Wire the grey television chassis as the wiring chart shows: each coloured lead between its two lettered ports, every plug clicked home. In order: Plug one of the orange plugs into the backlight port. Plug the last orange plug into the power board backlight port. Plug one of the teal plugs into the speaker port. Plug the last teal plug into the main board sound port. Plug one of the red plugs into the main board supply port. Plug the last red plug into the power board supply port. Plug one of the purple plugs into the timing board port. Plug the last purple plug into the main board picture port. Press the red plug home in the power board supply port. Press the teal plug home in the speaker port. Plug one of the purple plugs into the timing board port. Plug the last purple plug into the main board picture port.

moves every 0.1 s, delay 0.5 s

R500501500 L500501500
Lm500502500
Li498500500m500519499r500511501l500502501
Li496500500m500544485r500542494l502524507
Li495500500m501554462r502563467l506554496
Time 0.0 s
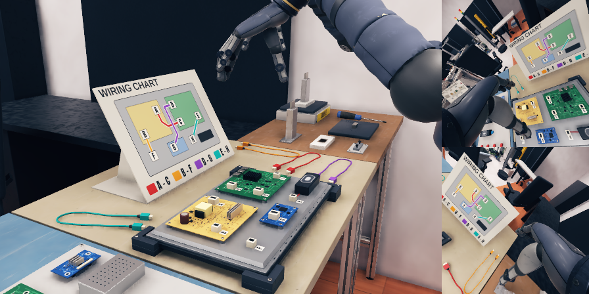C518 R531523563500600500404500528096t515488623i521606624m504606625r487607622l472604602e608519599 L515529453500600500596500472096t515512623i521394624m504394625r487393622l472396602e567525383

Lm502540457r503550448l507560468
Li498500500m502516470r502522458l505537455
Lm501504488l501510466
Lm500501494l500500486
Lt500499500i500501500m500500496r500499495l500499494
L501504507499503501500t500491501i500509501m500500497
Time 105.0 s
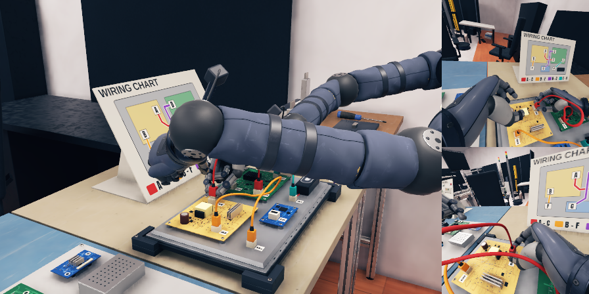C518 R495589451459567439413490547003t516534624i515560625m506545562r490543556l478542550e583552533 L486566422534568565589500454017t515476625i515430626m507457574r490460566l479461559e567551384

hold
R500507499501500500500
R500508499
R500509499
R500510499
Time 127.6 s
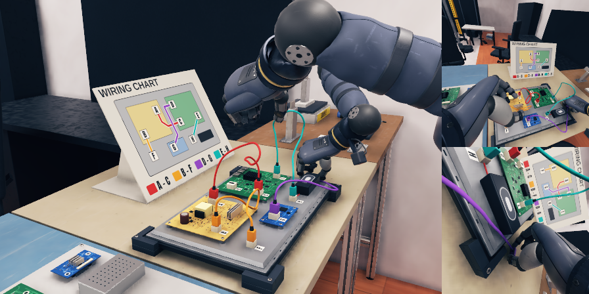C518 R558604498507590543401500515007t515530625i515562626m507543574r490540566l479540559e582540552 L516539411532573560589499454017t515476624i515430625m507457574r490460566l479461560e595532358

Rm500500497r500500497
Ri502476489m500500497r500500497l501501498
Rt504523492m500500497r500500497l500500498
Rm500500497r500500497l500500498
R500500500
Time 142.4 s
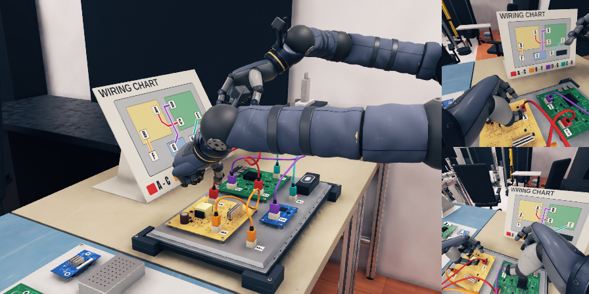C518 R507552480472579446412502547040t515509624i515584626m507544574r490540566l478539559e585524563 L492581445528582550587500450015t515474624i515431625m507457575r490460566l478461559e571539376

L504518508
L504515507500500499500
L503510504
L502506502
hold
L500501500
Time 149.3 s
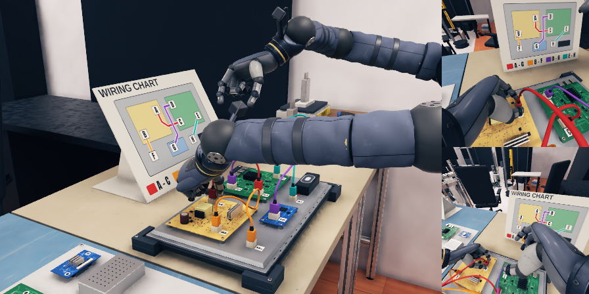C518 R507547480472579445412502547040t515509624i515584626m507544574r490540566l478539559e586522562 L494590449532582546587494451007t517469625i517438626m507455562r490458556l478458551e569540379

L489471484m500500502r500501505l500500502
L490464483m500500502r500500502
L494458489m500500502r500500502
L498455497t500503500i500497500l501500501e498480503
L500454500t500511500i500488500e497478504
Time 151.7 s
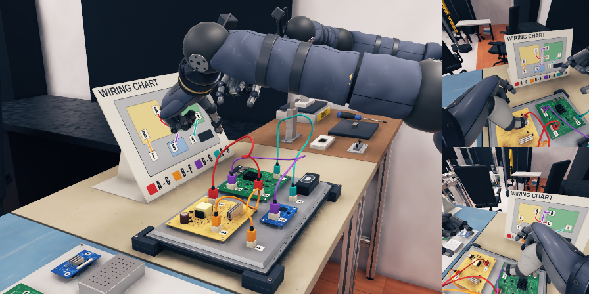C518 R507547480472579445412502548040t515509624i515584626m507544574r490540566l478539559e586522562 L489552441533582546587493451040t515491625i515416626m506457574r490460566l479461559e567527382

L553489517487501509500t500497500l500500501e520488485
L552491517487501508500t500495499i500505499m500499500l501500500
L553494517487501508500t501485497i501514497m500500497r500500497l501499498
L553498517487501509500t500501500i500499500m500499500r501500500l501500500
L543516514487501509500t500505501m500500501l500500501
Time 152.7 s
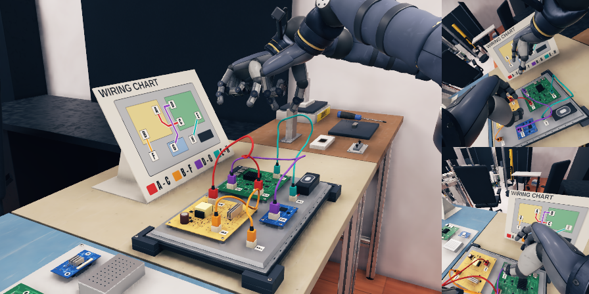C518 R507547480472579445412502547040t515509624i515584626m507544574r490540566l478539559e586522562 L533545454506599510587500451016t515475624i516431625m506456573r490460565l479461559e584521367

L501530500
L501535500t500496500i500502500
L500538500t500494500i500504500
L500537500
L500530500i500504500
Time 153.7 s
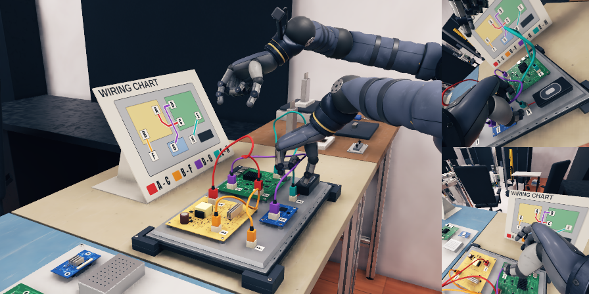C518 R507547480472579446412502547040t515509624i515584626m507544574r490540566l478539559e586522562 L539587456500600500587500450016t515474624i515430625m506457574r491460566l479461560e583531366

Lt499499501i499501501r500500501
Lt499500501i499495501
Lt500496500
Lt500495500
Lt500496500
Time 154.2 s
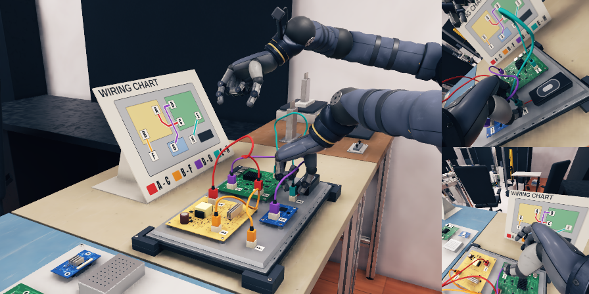C518 R507547480472579445412502547040t515509624i515584626m507544574r490540566l478539559e586522562 L539591456500600500587500450005t516467623i516437624m506456573r490460565l478461558e582533366

Lt500496500
Lt500498500
Lt501494498i501506499m500500499r500500499l501500499
Lt502486495i502514497m500500497r500500497l501500497
Lt502478491i503521493
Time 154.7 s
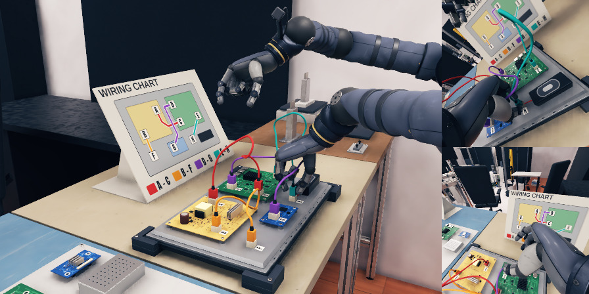C518 R507547480472579445412502547040t515509624i515584626m507544574r490540566l478539559e586522562 L539591456500600500587500450005t515465624i515433625m506456575r490460566l478461560e583533366

Lt502478490i503520492m500500497r500500497l501500497
Lm500500497r500500497l501500497
L500502501m500500497r500500497
L500504501m500500497r500500497l500500498
L500507501t503478491m500500497r500499497l500500498
L500509500e499497502
L500509500m500500497r500499498l500499498e499497501
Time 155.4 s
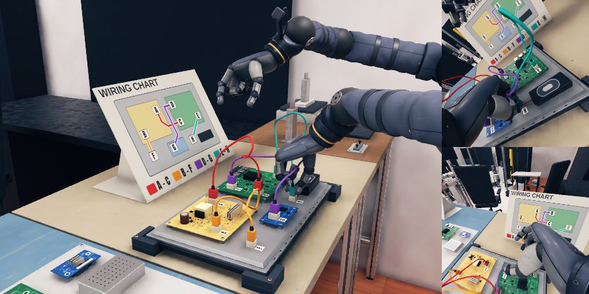C518 R507547480472579445412502547040t515509624i515584626m507544574r490540566l478539559e586522562 L539591456500600500587500450000t515461624i516438624m506456571r490460563l479461557e583533366

hold
L499507500m500500497r500499498
L500504500
Li503518493m500499498r499499499l500499499
L500504501
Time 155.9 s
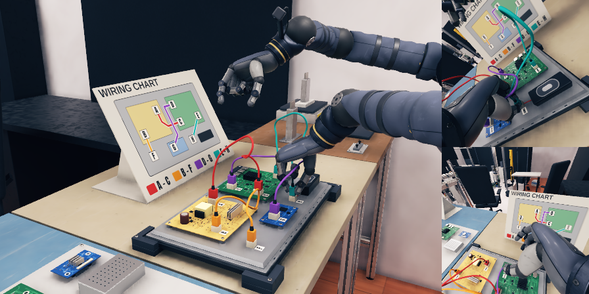C518 R508547480472579446412502547040t515509624i515584626m507544574r490540566l478539559e586522562 L539592456499600500587501450000t515461623i516439624m507456567r490460559l479461553e582532366

hold
Lr500498499
L500501500
hold
L499502501
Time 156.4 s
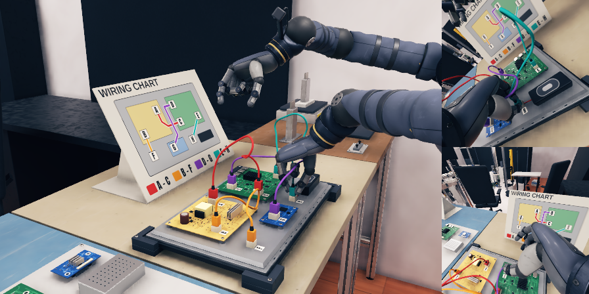C518 R507547480472579445412502547040t515509624i515584626m507544574r490540566l478539559e586522562 L539592456499600500587501450000t515461624i516439624m507456563r490458557l478459552e583532366

hold
L500501500
hold
hold
hold
hold
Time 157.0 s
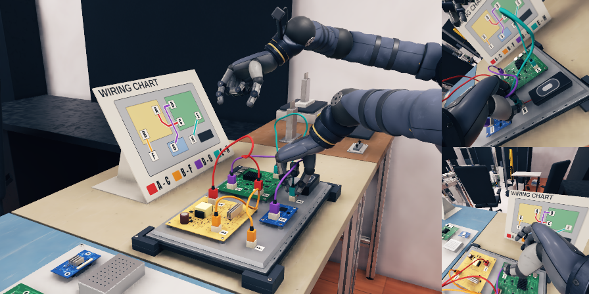C518 R507547480472579446412502548040t515509624i515584626m507544574r490540566l478539559e586522562 L539591456500600500587500450000t515461624i516439624m507455562r490457556l478459551e583532366

L500502501t503482492i503516494m500500501r500501501
L500504501t501499498i501503499m500500504r500502503l500501501
Lt500518501i499487501m500500506r500501505l501502506
L500504501t500524501i499482501m500501506r500501506l501502505
Lt500524501i499482501r500501504
Lt500512500i500492501m499500505r500500502l500500502
Lt500503500i500498500m499500505r500500502
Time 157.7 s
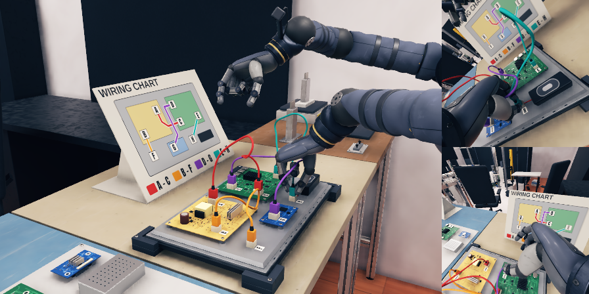C518 R507547480472579445412502547040t515509624i515584626m507544574r490540566l478539559e586522562 L539591456500600500587500450000t515461624i516439624m507455563r490457556l478459551e583532366

Lr500500502l500500502
Lr500500502
Lr500500502l501500502
Lr500501501
Lr500501501
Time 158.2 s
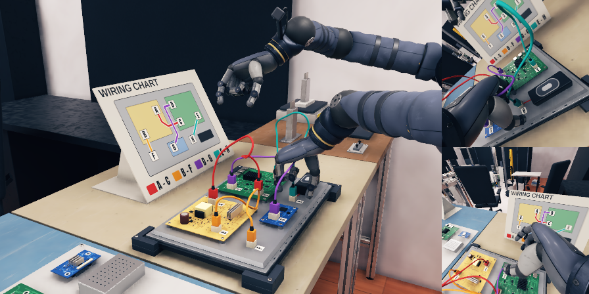C518 R507547480472579445412502547040t515509624i515584626m507544574r490540566l478539559e586522562 L539592456500600500587500450034t515487624i515420626m506456572r490459563l478461557e582532366

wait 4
L500497500
L500491500
L500484500
L499477501
L498471501
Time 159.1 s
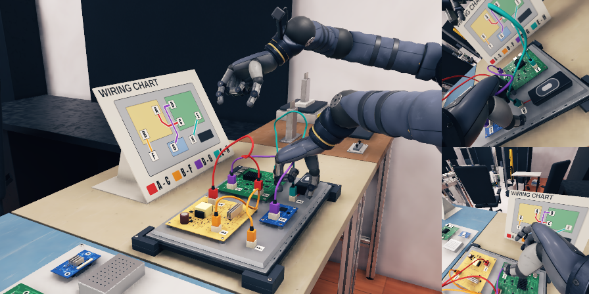C518 R507547480472579445412502547040t515509624i515584626m507544574r490540566l478539559e586522562 L539592456500600500587500450033t515486625i515420625m506456574r490460566l479461560e582532366

L498470499
L498466498
L498458497
L498453497e502483502
L498451498
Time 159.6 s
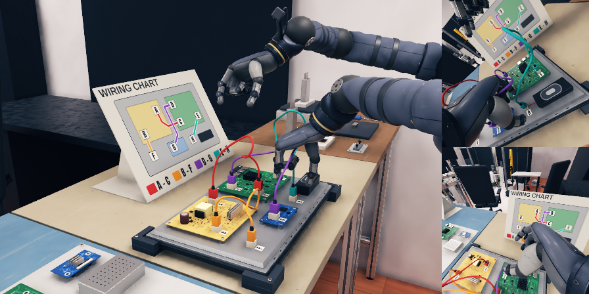C518 R507547480472579445412502547040t515509624i515584626m507544574r490540566l478539559e586522562 L538583456500600500587500450033t515486625i515420625m506456574r490460566l479461560e583530366

L499448499l500500499
L500449498499500500500l500500499
L499456497i501501501
L499469497
L498483498i500501500
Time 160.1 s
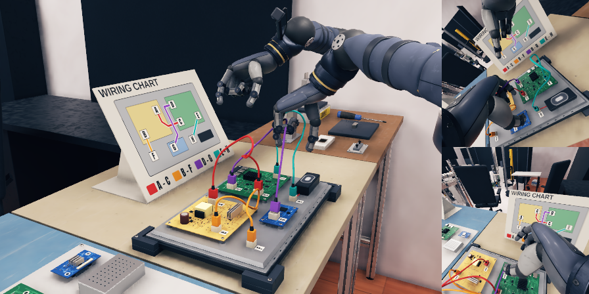C518 R507547480472579446412502547040t515509624i515584626m507544574r490540566l478539559e586522562 L537563454501600500587500451033t515486625i515420625m506456574r490460566l479461561e584525366

L499494500
hold
hold
hold
hold
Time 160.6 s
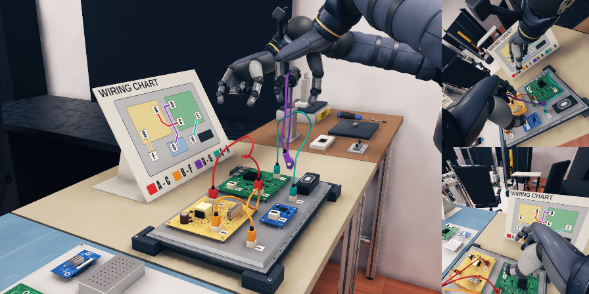C518 R507547480472579445412502547040t515509624i515584626m507544574r490540566l478539559e586522562 L536539453500600500587500451033t515486625i515420626m506456574r490460566l479461560e583518368

hold
L500501500
hold
hold
hold
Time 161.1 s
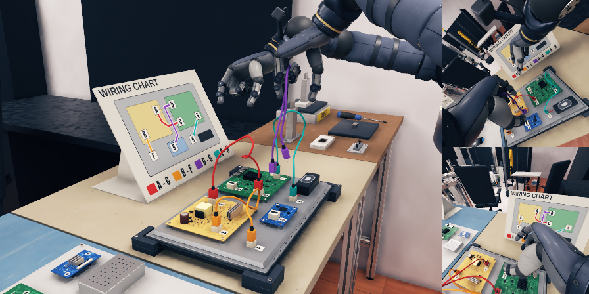C518 R507547480472579445412502547040t515509624i515584626m507544574r490540566l478539559e586522562 L536538453500600500587500451032t515486625i515421625m506456574r490460566l479461560e583517369

hold
hold
hold
hold
hold
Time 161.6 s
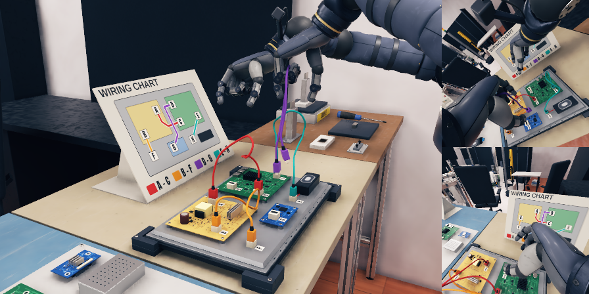C518 R507547480472579445412502547040t515509624i515584626m507544574r490540566l478539559e586522562 L536539453500600500587500451032t515486625i515421625m506456574r490460566l479461560e583517369

hold
hold
hold
hold
hold
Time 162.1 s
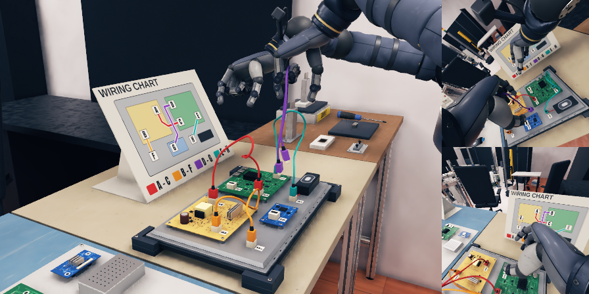C518 R507547480472579445412502547040t515509624i515584626m507544574r490540566l478539559e586522562 L536539453500600500587500451032t515486625i515421625m506456574r490460566l479461560e583517369

hold
hold
hold
R505500514 L500488500e500491503
R509500530 L499475502500501500500e498485507
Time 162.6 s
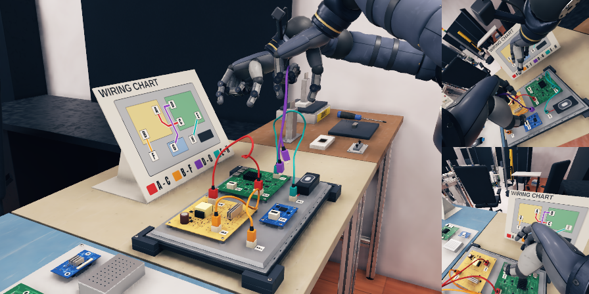C518 R507547480472579445412502547040t515509624i515584626m507544574r490540566l478539559e586522562 L536539453500600500587500451032t515486625i515421625m506456574r490460566l479461560e583517369

R513499544 L497467512e492479514
R515498551 L493467522
R516498553 L488476532500502500500
R516499553 L484488539
R515499552 L482496543500501500500
R515499552 L483499544500501501500
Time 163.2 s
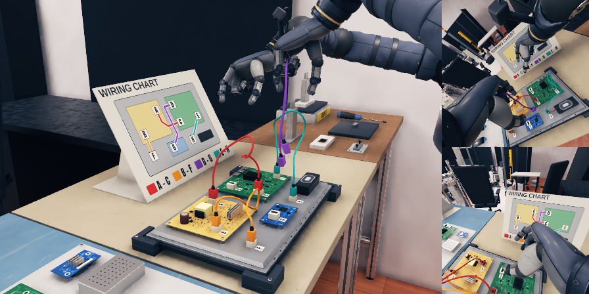C518 R509547486472579446412502548040t515509624i515584626m507544574r490540566l478539559e588522568 L536533453501600500587500450032t515486625i515421625m506456574r490460566l479461560e583514370

R516499552 L486500545500502501500e484485538
R516498552 L489502545e486486538
R516498552 L495504545500501501500e487489538
R516498552 L500507546500501501500e489491537
R516499552 L504509546500502501500e491492537
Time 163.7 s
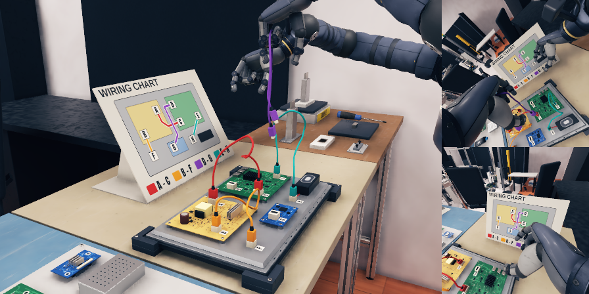C518 R517545514472579445412502548040t515509624i515584626m507544574r490540566l478539559e601524592 L529522470501600500585499448032t515486625i515421625m506456574r490460566l479461560e573503386

R516498552 L506510545e493494536
R516499552 L508510545501501500500e494495537
R516499552 L509510544501501500500e496496537
R515498552 L509510544501502500500e497497538
R515498552 L510511545
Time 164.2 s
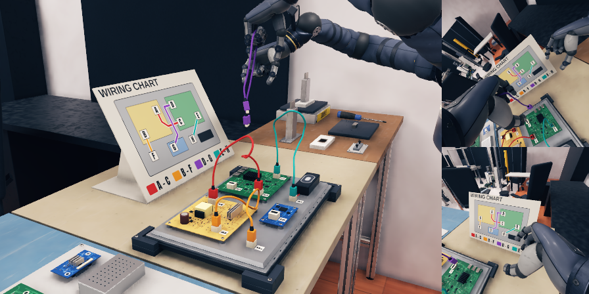C518 R526544543472579446412502548040t515509624i515584626m507544574r490540566l478539559e620527609 L524523495500600499584499446032t515486625i515421625m506456574r490460566l479461560e564497406

R516499552 L510511545500501501500
R516499550 L509510545500502501500
R512499540 L509510545e505501542
R508500527 L510511544501501500500e507502542
R504500513 L509512543501501500500e508505542
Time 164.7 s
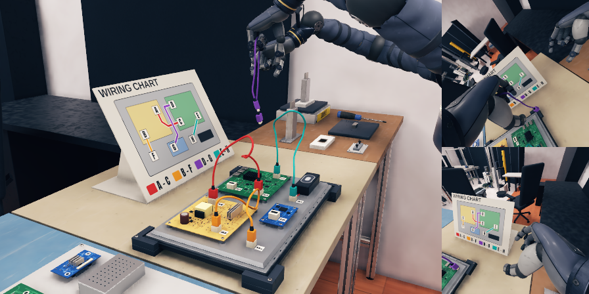C518 R534543571472579445412502547040t515509624i515584626m507544574r490540566l478539559e639530619 L528528520501600500582499443032t515486625i515421625m506456574r490460566l479461560e561495427

L508515542500502500500e507513542
L508521539e505520538
L507528534501501501500
L504537522501501501500
L502542510e492526507
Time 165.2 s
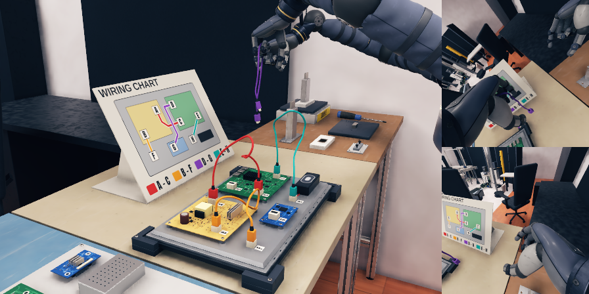C518 R541542594472579445412502547040t515509624i515584626m507544574r490540566l478539559e651533622 L533534544500600499581499441032t515486625i515421625m506456574r490460566l479461560e562496450

L501536502e491524501
L501527498e493515498
R500501500 L507520494e494506493
L514517489e492507488
R501501500 L520519484e490510485
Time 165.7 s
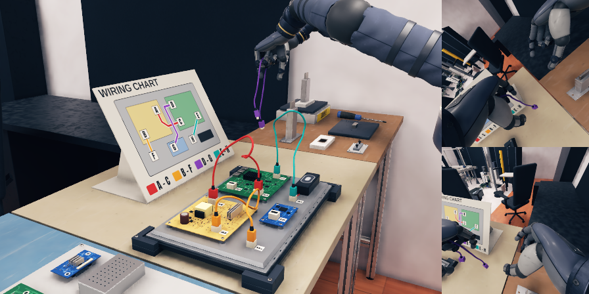C518 R541542596472579445412502548040t515509624i515584626m507544574r490540566l478539559e652533622 L537546564500600499579500439032t515486625i515421625m506456574r490460566l479461560e564506468

L524521481e490509483
L526520479e492504483
L527518478e494501484
L528517478e495500486
L528518479e496501488
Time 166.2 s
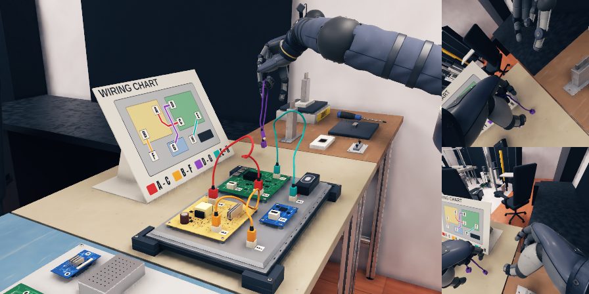C518 R541542596472579445412502548040t515509624i515584626m507544574r490540566l478539559e651533622 L540561562500600500579500439032t515486625i515421625m506456574r490460566l479461560e560515465

L526520479e497502491
L525522480
L524524481
L523527482
L521529483
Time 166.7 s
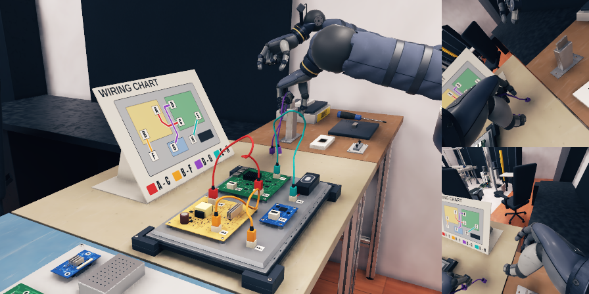C518 R541542595472579445412502547040t515509624i515584626m507544574r490540566l478539559e652532622 L554571551499600500579501439032t515486625i515421625m506456574r490460566l479461560e556518456

L520531485
L518532486e499511502
L517532488
L513526491
L508519494
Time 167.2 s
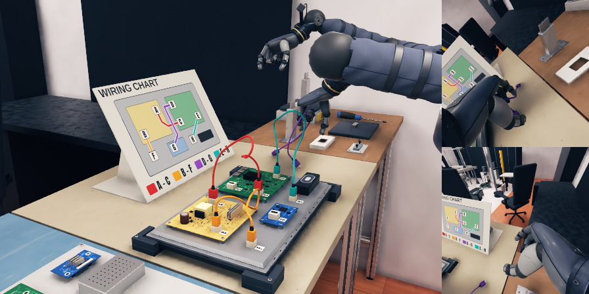C518 R541542595472579445412502547040t515509624i515584626m507544574r490540566l478539559e652533622 L567582541500600500579501439032t515486625i515421625m506456574r490460566l479461560e553522452

L504510496
hold
hold
L500501500
Li500499500
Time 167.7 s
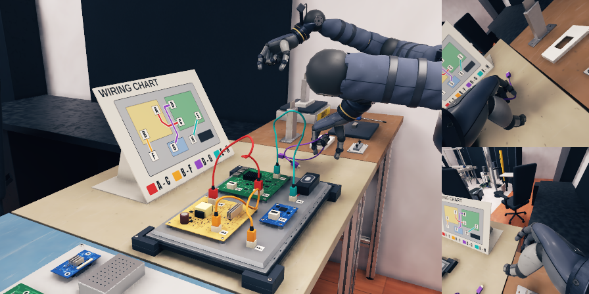C518 R541542595472579445412502548040t515509624i515584626m507544574r490540566l478539559e652533622 L577598534500600500579500439033t515486625i515421625m506456574r490460566l479461560e553530453

Lt500503500i500496501m500500504r500500501
Lt500511501i502487501m499497521r500502512l501502505
Lt500520500i504483500m498476542r498488541l501500525
Lt500521498i505481498m499452543r497454553l497477545
Lt500515498i502489499m499444527r497436539l490443538
Li502493499m500462508r499448513l493442517
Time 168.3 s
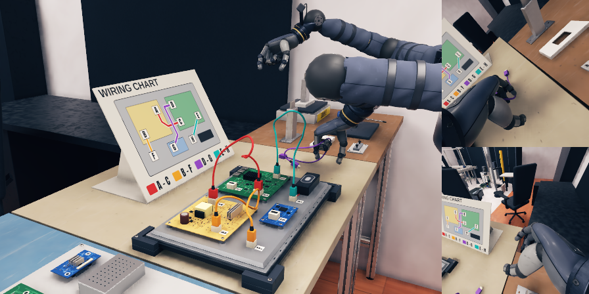C518 R541542595472579445412502548040t515509624i515584626m507544574r490540566l478539559e652533622 L578601533500600500579500439033t515486625i515420625m506456574r490460566l479461560e553532453

Li501497499m500482500l497460496
Lm500494499r501491498l500484494
Ll500493496
hold
Ll500498499
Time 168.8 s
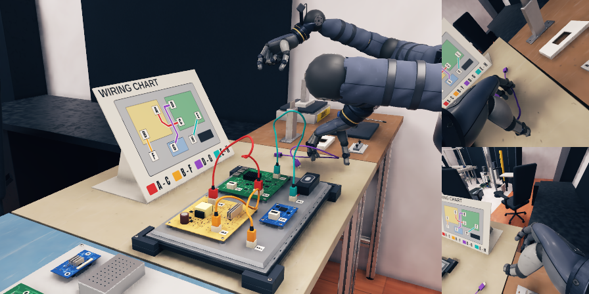C518 R541542595472579445412502548040t515509624i515584626m507544574r490540566l478539559e652533622 L578601533500600500579500439095t515510623i520397625m504404626r487409624l473423609e553532453

hold
hold
hold
hold
hold
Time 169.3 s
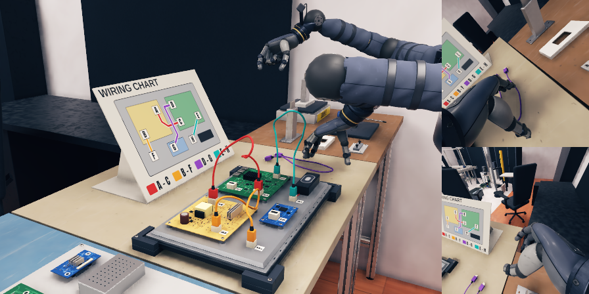C518 R541542595472579445412502548040t515509624i515584626m507544574r490540566l478539559e652533622 L578601533500600500579500439096t515512623i520398625m504394625r488393622l472397603e553532453

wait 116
Lm500505500r500501500
Li498498499m500528496r500519501l500505503
Li496498499m501553477r500549489l503531506
Li495498499m502551460r502562460l507559489
Lm501530456r502541449l507556460
Lm501510474r501515463l503530453
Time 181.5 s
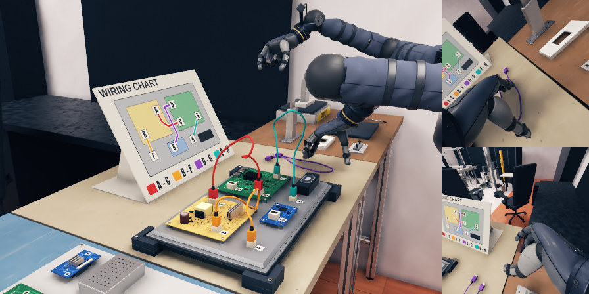C518 R541542595472579445412502548040t515509624i515584626m507544574r490540566l478539559e652533622 L578601533500600500579500439096t515512623i521396625m504394625r488393622l472396602e553532453

Lr501502485l502506473
Lm500500497r501500497l500498490
Lm500500498r501500498
Lr500500498l500499497
L500497500499502500500t500486502i500508502r500500496
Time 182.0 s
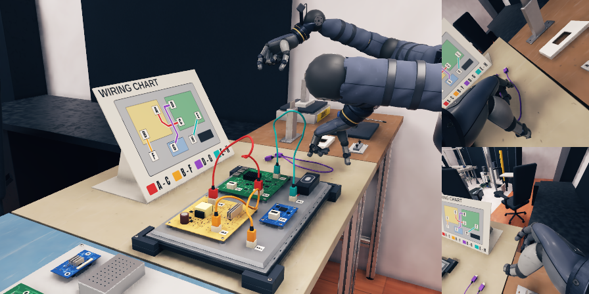C518 R541542595472579445412502548040t515509624i515584626m507544574r490540566l478539559e652533622 L578601533500600500579500439073t515512623i516394624m506454586r489459585l478456590e553532453

L500488500498507502500t500483502i500512502
L500479500497511503500t500485501i500512501
L501474500496515504500t500489500i500511500e502472493
L501471501495517505500t500489500i500511500
L500469501496517506500t500487500i500511500
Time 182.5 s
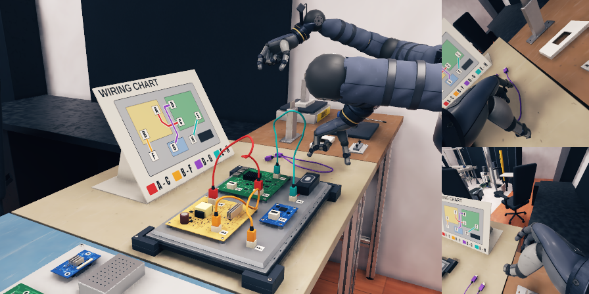C518 R541542595472579445412502548040t515509624i515584626m507544574r490540566l478539559e652533622 L578600533500600500579500439071t515511623i515395624m506456575r490460569l479461560e553532453

L497470501496517505500t500489500i500511500
L493471502496517505500t500491500i500511500
L488475504497516506500t500496500i500508500
L481481505498516506500t500495499i500507499m500500499r500500499
L476487507498517506500t500498500m501500500r499500500
